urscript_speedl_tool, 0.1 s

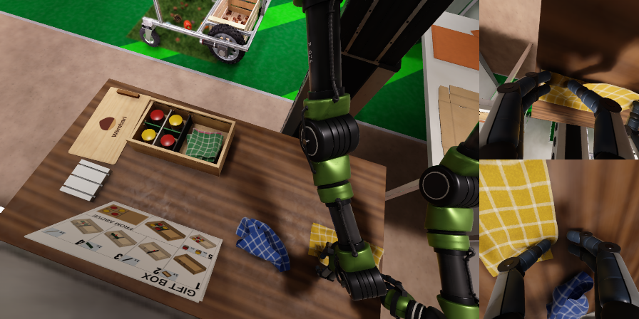R 336 786 -15, -6 99 -15, -34 -16 -93, 25, tips 0 -21 146, 12 20 147, -12 20 146. L 505 785 -65, 11 90 42, -99 7 11, 25, tips 0 22 145, 12 -21 147, -12 -21 146. Base. Camera 813, 6 91 41, 100 -7 0

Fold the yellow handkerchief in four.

speedl(in_tool([0.003, 0.013, -0.043, -0.09, -0.02, 0.18]), a=5) # right
rq_move(204) # right
set_thumb([0.000, 0.000, 0.000]) # right
set_index([0.000, 0.000, 0.000]) # right
set_middle([0.000, 0.000, 0.000]) # right
speedl(in_tool([-0.017, 0.001, -0.045, 0.01, 0.23, 0.02]), a=5) # left
rq_move(202) # left
set_thumb([0.000, 0.000, 0.000]) # left
set_index([0.000, 0.000, 0.000]) # left
set_middle([0.000, 0.000, 0.000]) # left
set_base([0.000, 0.000, 0.00])
